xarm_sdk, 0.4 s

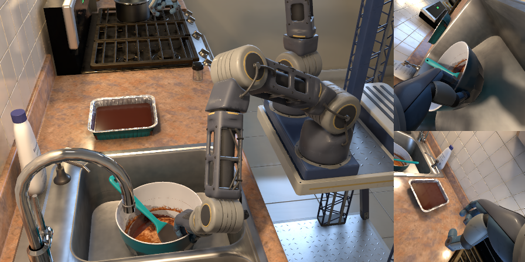R 622 -277 1208, 0 0 -100, 95 31 0, 23, tips 14 15 90, 14 64 91, 5 37 62, -8 33 55. L 625 353 847, 5 -8 -100, -51 85 -9, 0, tips 15 -32 104, 19 -45 105, 4 -42 105, -10 -42 101. Camera 711 1088 1654, -12 -83 -55, -99 14 0
right.set_servo_cartesian([622.4, -277.2, 1208.2, -179.8, 0.2, 108.1])
right.set_gripper_position(240)
right.move_thumb(13.9, 14.9, 90.3)
right.move_index(13.9, 63.8, 91.3)
right.move_middle(5.3, 36.8, 62.0)
right.move_ring(-8.4, 33.5, 55.1)
left.set_servo_cartesian([624.7, 352.8, 846.7, -174.7, 0.0, -149.1])
left.set_gripper_position(0)
left.move_thumb(15.2, -31.9, 103.6)
left.move_index(18.8, -44.6, 105.3)
left.move_middle(4.0, -41.8, 104.5)
left.move_ring(-9.6, -41.8, 101.1)

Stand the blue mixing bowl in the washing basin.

right.set_servo_cartesian([622.2, -277.0, 1208.2, -179.8, 0.1, 108.1])
right.set_gripper_position(241)
right.move_thumb(13.9, 14.8, 90.3)
right.move_index(13.9, 63.8, 91.2)
right.move_middle(5.3, 36.5, 61.9)
right.move_ring(-8.5, 33.5, 55.2)
left.set_servo_cartesian([623.5, 353.3, 844.8, -174.9, -0.1, -149.0])
left.set_gripper_position(448)
left.move_thumb(12.7, -11.3, 104.0)
left.move_index(17.3, -68.8, 104.7)
left.move_middle(2.8, -66.5, 104.9)
left.move_ring(-9.4, -63.6, 102.0)
